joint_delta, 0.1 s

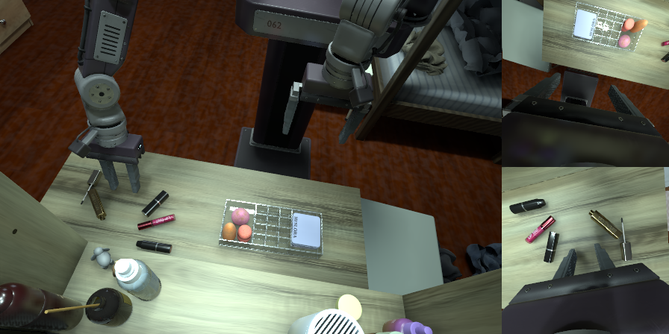R joints 30 75 73 22 22 -52, 515 -410 33, 25 2 -97, 3 -100 -1, 42. L joints -28 37 102 0 42 27, 407 6 220, 0 0 -100, 0 -100 0, 110. Torso joints 721. Camera 808 -117 652, -55 1 -83, -14 99 10

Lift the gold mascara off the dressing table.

R500499501502500498500
